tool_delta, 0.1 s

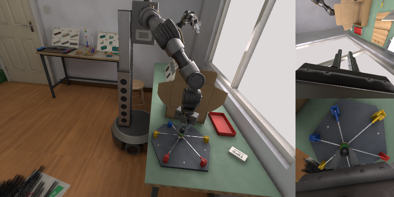R 229 546 597, 0 100 0, 83 0 -56, 26. L 447 141 1409, 9 34 -94, 35 87 35, 20. Base. Camera 1395, 4 52 85, 100 -7 0

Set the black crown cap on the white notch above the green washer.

R501499501500500500474 B500500500
